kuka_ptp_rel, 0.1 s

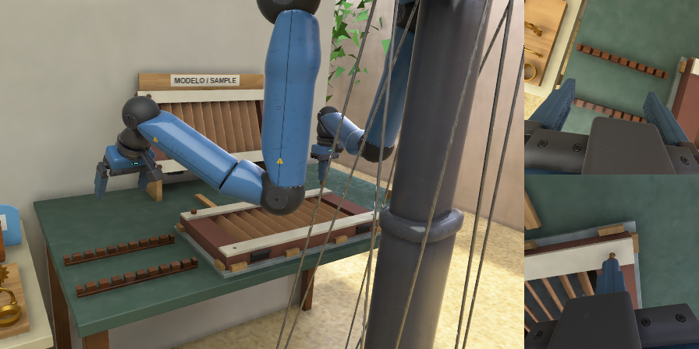R joints 24 11 90 0 -102 -16, 471 -386 98, 0 0 -100, -13 -99 0, 0. L joints 38 -7 128 19 -94 -32, 419 391 216, 52 0 -85, 0 -100 0, 94. Torso joints 810. Base. Camera -503 769 558, 72 -63 -30, -65 -76 5

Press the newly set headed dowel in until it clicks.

R: PTP_REL {A1 -0.02, A2 -0.10, A3 -0.33, A4 0.00, A5 0.43, A6 0.01}
